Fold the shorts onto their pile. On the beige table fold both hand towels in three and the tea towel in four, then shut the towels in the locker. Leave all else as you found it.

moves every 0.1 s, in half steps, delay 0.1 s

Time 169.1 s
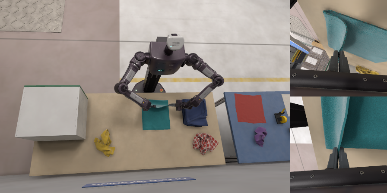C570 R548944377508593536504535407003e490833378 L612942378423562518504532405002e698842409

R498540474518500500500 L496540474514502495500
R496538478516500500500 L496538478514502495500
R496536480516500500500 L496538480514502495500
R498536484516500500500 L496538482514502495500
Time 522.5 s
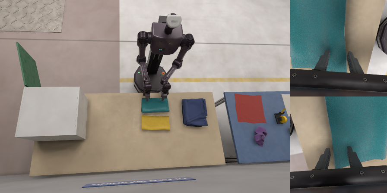C570 R555961400506596472503471404040e536925503 L597961403496597474497526597042e635921494

R502500502
R502504502 L502504502e503504508
R504508502 L504510500e501504510
R504514502498500500500 L504514500
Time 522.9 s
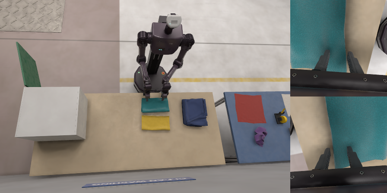C570 R555961400506596472503471404040e536925503 L598962403496597474497526597042e637922495

R502516502496500500500 L502514500498500502500
R500510502 L500510502
R500502502
L502502502500500500503
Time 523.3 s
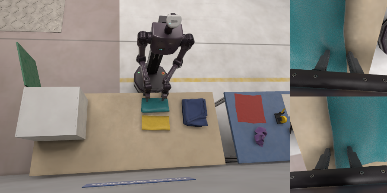C570 R555964400506595470503470405039e536925504 L598964403495596474497526596042e636922497

L502502500500500500503
L502502500500498500503
hold
L500502502500500500497
hold
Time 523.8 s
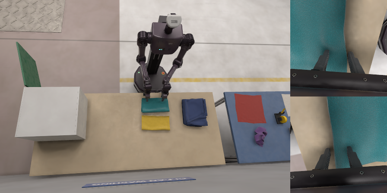C570 R555964400506595470503470405039e536925504 L598964403496596474497526596045e636922497

hold
R500502498 L502502496
R501502494 L501502490498500500495
R501502492500500500497 L501502486
R501502488 L500502484498500500497
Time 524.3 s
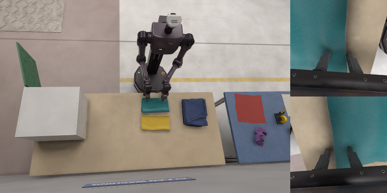C570 R556964399506595470503470405040e536925504 L598964401496596473497527596040e636922496

R501502488 L502502484
R501502490 L502502484496500498500
R501502490500500498500 L500502484
R501502490 L501502486
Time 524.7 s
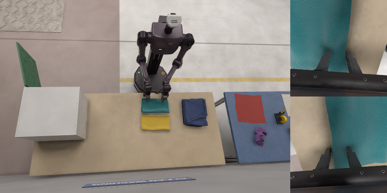C570 R556964397506596471503471404037e536925502 L598964398496596472497528596038e635921494

hold
L500502496
L500502498
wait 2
R500494500484500502503 L502494498482500502503
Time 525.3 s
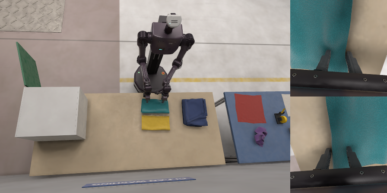C570 R556964396507596471503471404037e537924500 L598964397497596472497528596038e634920493

R500488502474500500508 L500488498472500501513
R500488502480500500500 L500488500
R500492496 L500492496496500500500
Le501498492
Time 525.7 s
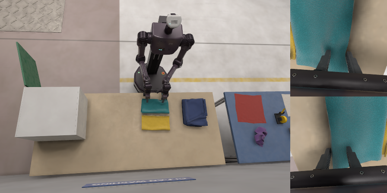C570 R556962396506591460503459409042e534926506 L598963396497592461497539592044e636922497

Le512500495
L502500502502500500504
R502500502510500499500 L502500502512500501500
R500502500520500500500 L502504500522500502500
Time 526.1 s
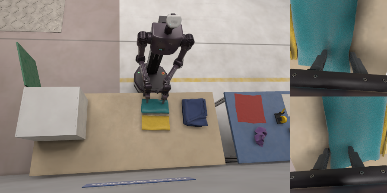C570 R556962395506591459503459409045e534925506 L598962395497592462497538592055e638922496

R500502498516500500500 L500502496518500500500e487488473
L500500500
Le510500497
R503496506
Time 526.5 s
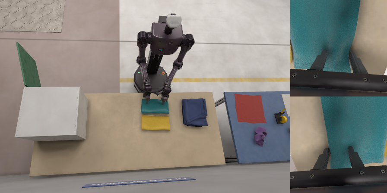C570 R555963394506595469503469405045e536924501 L598963394496596473497527596055e636920492

R502502504508500499500 L502502502506500501497e499496488
R500512502522500500500 L500510500518500502500
R500512500522500502500 L500512500520500500500
R500504500512500501500 L498506500512500501490
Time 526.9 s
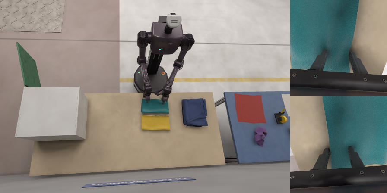C570 R556964395506597476503476403045e538924497 L598964395496598478497521598054e636920490

L500504504504500500497
L500504504500500500490
L500504504498500500490
L502502502
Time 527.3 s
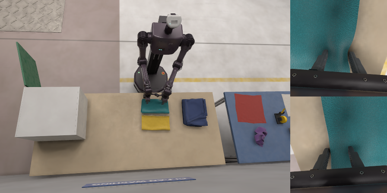C570 R556964395506598481503481402045e539923494 L598964395496599484497516599052e634918488

hold
L502502502500500500509
hold
hold
hold
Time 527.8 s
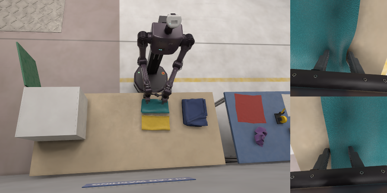C570 R556964395506598481503481402045e539923494 L598965395496598483497517599045e634919488

hold
hold
hold
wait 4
R500504500506500501500 L500504502504500500490
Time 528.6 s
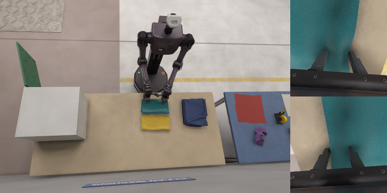C570 R556964395506598481503481402045e539923494 L598964395496598483497517599053e634918488

R500504500512500501494 L500504502508500499490
R500504498 L502504500504500500490
R500502496500500500487 L502504496498500500500
R500502496494500501500 L501502494496500500500
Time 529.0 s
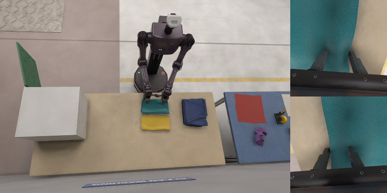C570 R556965394506599486503486401045e540921491 L598965394496599485497514599049e633918487

R499502494494500501490 L502502496496500500490
R500504496494500499490 L502502496492500501490e512500499
R501504494492500499490 L501504494492500499490e514502501
R501502494490500501490 L501504494490500499500e512504501
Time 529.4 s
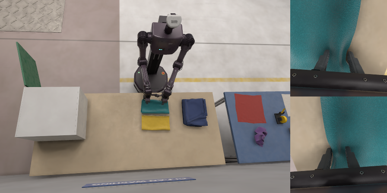C570 R556965393506598481503481402032e539922492 L598964393496598481497519598044e635918487

R499502494488500501490 L501504492488500499490
R499504494488500499490 L503504494486500499490
R500502496486500499490 L504504496484500500490
R500502496484500500500 L502504496484500500490
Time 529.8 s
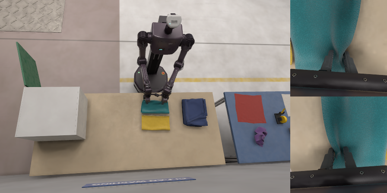C570 R556964392506596472503472404023e538923495 L598964391496596472497528596020e638919488

R500504496484500500490 L502504496486500499490
R499504494488500499500 L502504498490502501492
R500502498494500501493 L502502500494500501494
R500502500498500500493 L502504500498500500495
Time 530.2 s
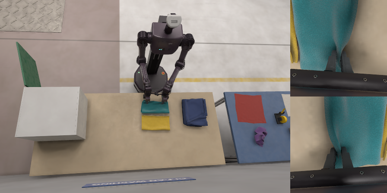C570 R556964390507593463503463407014e536924499 L598964390496593463497537593010e642921491

R500502500500500500493 L502504500500500498495
L502504502500500498495
R500502502500500500495 L502504502500500500500
hold
